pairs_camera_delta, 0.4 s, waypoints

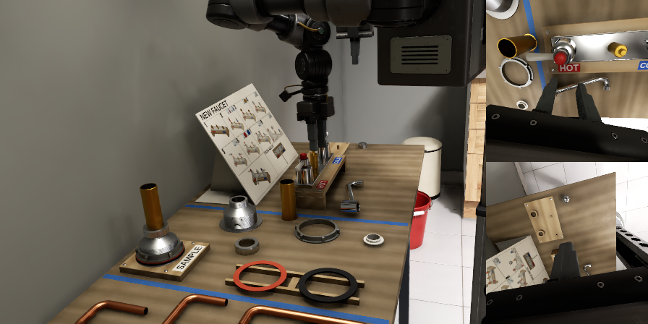R 365 -329 1542, 10 94 33, 92 4 -39, 0. L 199 -46 1260, 9 97 24, 64 -24 73, 31. Base. Camera 553, -10 -94 -33

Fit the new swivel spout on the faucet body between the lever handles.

R: position x=-1 y=+0 z=-1 | L: position x=+34 y=+9 z=-2 rotation rx=-8.6 ry=-51.4 rz=-10.7 grip=+3 | base forward=+0 left=+0 turn_left=+0.0
